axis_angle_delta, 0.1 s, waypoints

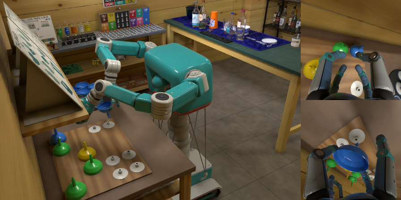R 481 49 134, 34 16 -93, -23 97 8, 76, tips 0 -48 123, 78 0 121, 0 42 123, -75 0 122. L 664 134 166, 70 -23 -67, 50 -51 70, 36, tips 0 25 123, 25 0 123, 0 -24 123, -24 0 123. Base. Camera 796 1289 871, -37 -79 -49, -89 45 -5

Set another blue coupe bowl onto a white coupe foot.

right position: -0.1 0.0 -0.7; rotation: -0.42 -0.86 0.29 7.3; gripper: 6.1; thumb: 0.0 0.9 -0.1; index: 0.0 0.0 0.0; middle: 0.0 -1.4 -0.3; ring: 0.0 0.0 0.0
left position: 3.6 -1.9 -1.4; rotation: 0.69 -0.32 -0.65 15.5; gripper: 3.6; thumb: 0.0 0.0 0.0; index: 0.0 0.0 0.0; middle: 0.0 0.0 0.0; ring: 0.0 0.0 0.0
base: -0.1 0.0 0.0
